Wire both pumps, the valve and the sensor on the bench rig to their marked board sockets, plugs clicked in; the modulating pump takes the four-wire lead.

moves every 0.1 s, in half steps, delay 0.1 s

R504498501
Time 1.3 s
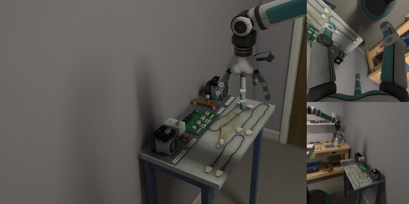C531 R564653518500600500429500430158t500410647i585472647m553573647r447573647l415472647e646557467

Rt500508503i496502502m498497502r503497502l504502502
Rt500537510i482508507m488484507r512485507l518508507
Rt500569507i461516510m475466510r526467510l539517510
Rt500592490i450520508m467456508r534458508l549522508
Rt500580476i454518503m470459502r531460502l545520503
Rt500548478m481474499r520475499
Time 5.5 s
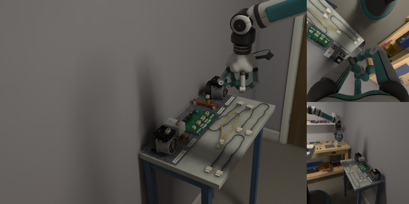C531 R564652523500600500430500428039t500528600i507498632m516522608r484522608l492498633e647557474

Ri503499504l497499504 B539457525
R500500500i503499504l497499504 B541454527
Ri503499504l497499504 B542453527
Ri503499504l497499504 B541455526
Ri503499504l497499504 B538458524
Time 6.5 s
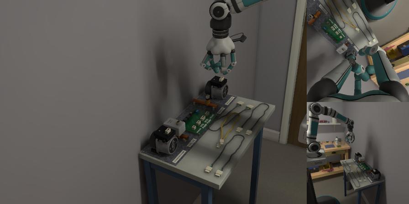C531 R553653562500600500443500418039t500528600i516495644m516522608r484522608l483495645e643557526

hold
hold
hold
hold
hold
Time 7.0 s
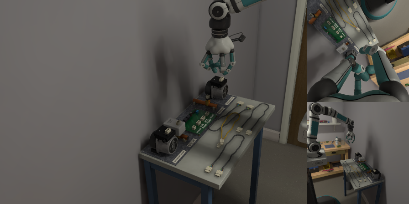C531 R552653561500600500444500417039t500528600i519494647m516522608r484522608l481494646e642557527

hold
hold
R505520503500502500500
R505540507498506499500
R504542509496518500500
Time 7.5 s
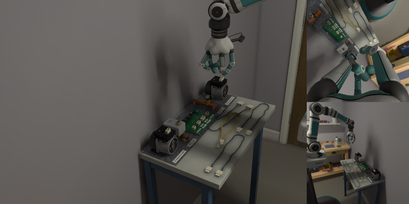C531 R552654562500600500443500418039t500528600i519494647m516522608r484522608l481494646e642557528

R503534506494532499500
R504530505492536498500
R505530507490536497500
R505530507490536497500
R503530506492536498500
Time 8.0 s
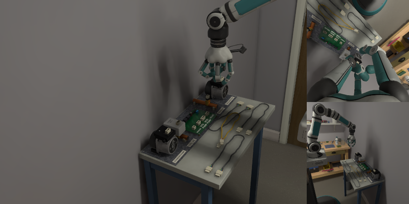C531 R552665564502600493423497436039t500528600i519494647m516522608r484522608l481494646e636559531

R504530505493536496500
R506530506491538495500
R505528507491536495500
R504528505491536495500
R504528505494536494500
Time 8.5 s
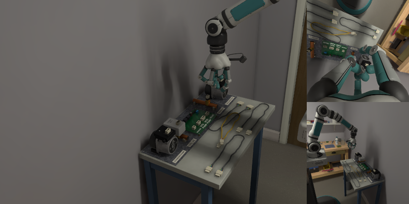C531 R553674565502599485406497466039t500528600i519494647m516522608r484522608l481494646e631561535

R506530506494536494500
R503530506492536493500
R503530506492536493500
R503528506492536493500
R506528506492536493500
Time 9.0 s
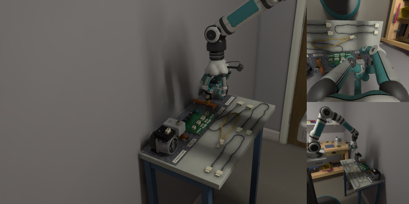C531 R553682566502597477400502501039t500528600i519494647m516522608r484522608l481494646e626564539

R504528505493536492500
R504530505493536492500
R503530506493536492500
R504530505493534492500
R504528505493534492500
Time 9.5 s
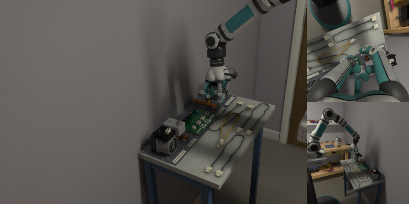C531 R553691567501595470407511534039t500528600i519494647m516522608r484522608l481494646e621567544

R506528506493536492500
R505528507492536489500
R504530505492536489500
R504530505494534490500
R504528505494534490500
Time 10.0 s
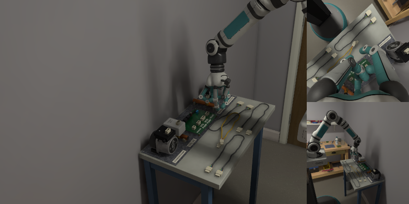C531 R553699568499593464425523562039t500528600i519494647m516522608r484522608l481494646e617572549

R503528506492536489500
R503528506492536489500
R504530505492534489500
R504528505492534489500
R504528505492534489500
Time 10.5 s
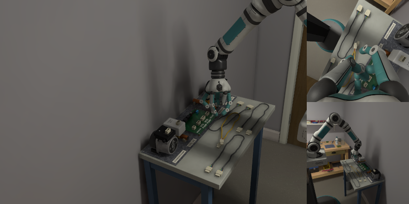C531 R554707570496591458452535581039t500528600i519494647m516522608r484522608l481494646e613576555

R504528505492534489500
R504530505493534487500
R504530505493534487500
R503530504493534487500
R503530504493534487500
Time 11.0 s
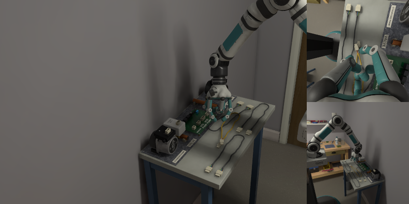C531 R554716571492588454485545588039t500528600i519494647m516522608r484522608l481494646e610581560

R503532504494530490500
R505536503496524491500
R505536503
R503532502498504499500
R502520501
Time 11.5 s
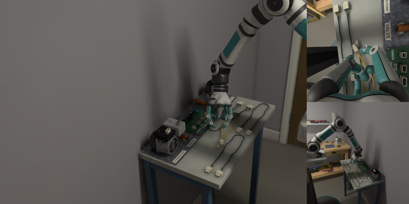C531 R554726571490587452511549587039t500528600i519494647m516522608r484522608l481494646e606588564

R502508501
hold
hold
hold
hold
hold
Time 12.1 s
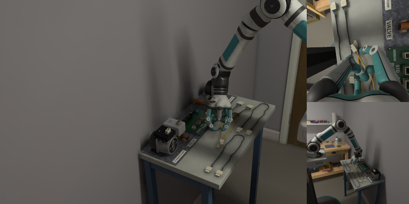C531 R554729572489587452511549586039t500528600i519494647m516522608r484522608l481494646e605590566

R501498498
hold
hold
hold
R510512487501500498500
R515528474500500496500
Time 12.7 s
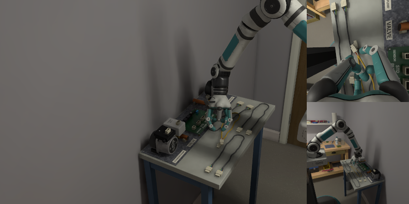C531 R554729571489587452511549586039t500528600i519494647m516522608r484522608l481494646e605590565

R514540471
R510544478499500497500
R508536486
R504524493
R504512497
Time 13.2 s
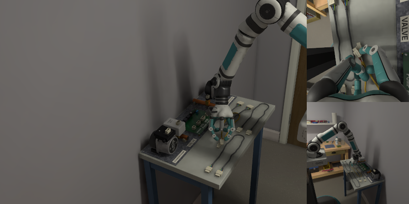C531 R556739565492587451513549586039t500528600i519494647m516522608r484522608l481494646e601595566

hold
hold
Ri494502500l506502500
Ri487504493l513504493
Ri487504493l513504493
Ri487504492l513504492
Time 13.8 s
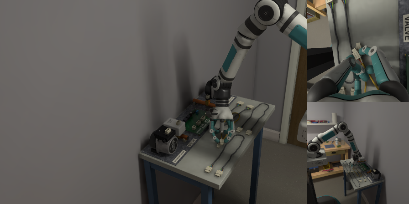C531 R556741565492587452513549586039t500528600i515495646m516522608r484522608l485495646e600596566

Ri487502492l513502492
Ri486501492l514501492
hold
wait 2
R503480504506496501500
R503462506512492502500
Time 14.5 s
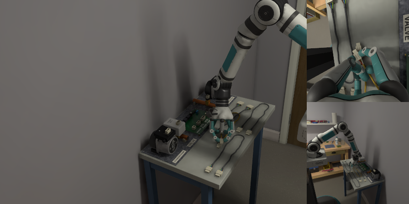C531 R556740565492587452513549586039t500528600i514497644m516522608r484522608l486497644e600596566

R503458515520486505500
R502464524526480507500
R502470533529478509500
R504474539530478508500
R504480546530478508500
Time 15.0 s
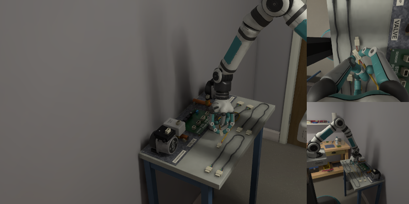C531 R557732571493595469497531595039t500528600i514497644m516522608r484522608l486497644e605585560

R505484549530478508500
R505486549530478508500
R505486549529478509500
R505486553529478509500
R505486556529478509500
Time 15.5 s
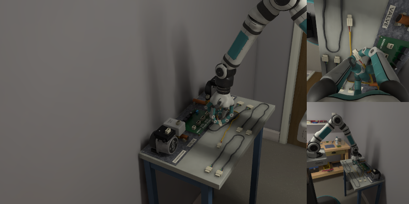C531 R557728585489599494475503597039t500528600i514497644m516522608r484522608l486497644e609580556

R507486557529478509500
R507484557529478509500
R506484558528478511500
R507486561528476511500
R508486564528476511500
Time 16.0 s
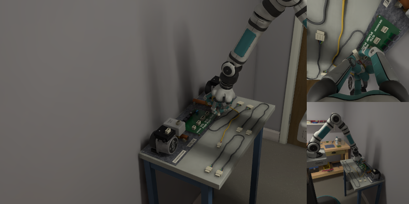C531 R558724601478596517457475587039t500528600i514498644m516522608r484522608l486497644e614577557

R508484567527476513500
R508484568526476515500
R509484569525478516500
R509484569523478520500
R508484568522478522500
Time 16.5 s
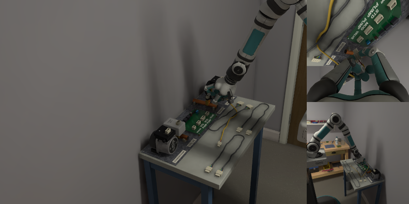C531 R558720619461586533444449566039t500528600i514498644m516522608r484522608l487496644e618577563

R504486566518480526500
R501492564511482529500
R492502560504488530500
R484510553500492525500
R479514537498496515500
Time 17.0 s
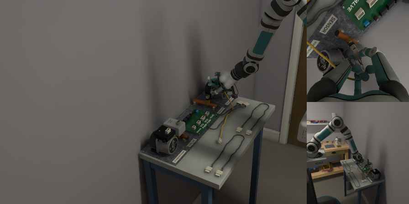C531 R557718637436569535450429549039t500528600i514498644m516522608r484522608l487496644e623584576

R479514521
R486508508
R495504502
hold
hold
